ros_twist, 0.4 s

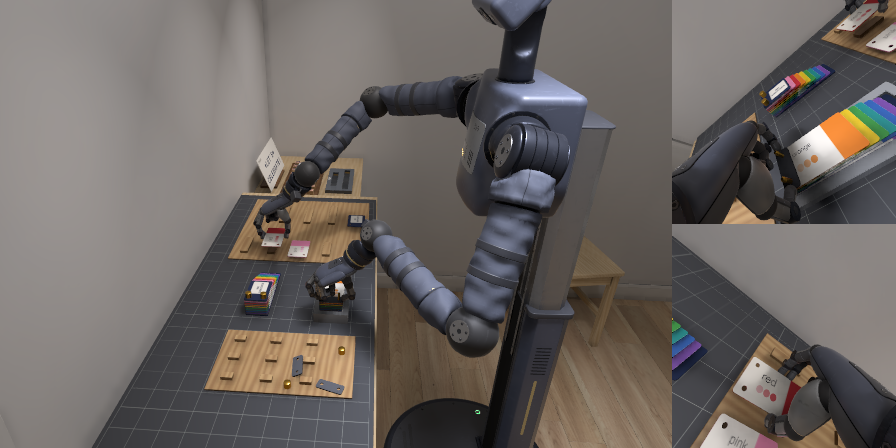R 620 -243 68, 0 0 -100, 100 -4 0, 55, tips 15 10 124, 24 80 126, 6 80 125, -10 41 60, -22 41 55. L 433 73 61, 0 0 -100, -100 4 0, 32, tips 15 -14 110, 15 -79 111, 6 -43 68, -10 -41 60, -22 -41 54. Base. Camera 390 1066 802, 3 -88 -47, -100 -3 0

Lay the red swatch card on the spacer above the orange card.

right_twist: {linear: {x: -0.096, y: 0.137, z: 0.080}, angular: {x: 0.00, y: 0.00, z: 0.00}}
right_gripper: {position: 0.040}
right_thumb: {thumb_x: 0.000, thumb_y: 0.000, thumb_z: 0.000}
right_index: {index_x: 0.000, index_y: 0.000, index_z: 0.000}
right_middle: {middle_x: 0.000, middle_y: 0.000, middle_z: 0.000}
right_ring: {ring_x: 0.000, ring_y: 0.000, ring_z: 0.000}
right_little: {little_x: 0.000, little_y: 0.000, little_z: 0.000}
left_twist: {linear: {x: 0.001, y: 0.005, z: 0.025}, angular: {x: -0.01, y: 0.02, z: -0.04}}
left_gripper: {position: 0.038}
left_thumb: {thumb_x: -0.003, thumb_y: 0.010, thumb_z: 0.016}
left_index: {index_x: 0.000, index_y: -0.016, index_z: 0.019}
left_middle: {middle_x: 0.000, middle_y: 0.000, middle_z: 0.000}
left_ring: {ring_x: 0.000, ring_y: 0.000, ring_z: 0.000}
left_little: {little_x: 0.000, little_y: 0.000, little_z: 0.000}
cmd_vel: {linear: {x: 0.000, y: 0.000}, angular: {z: 0.000}}
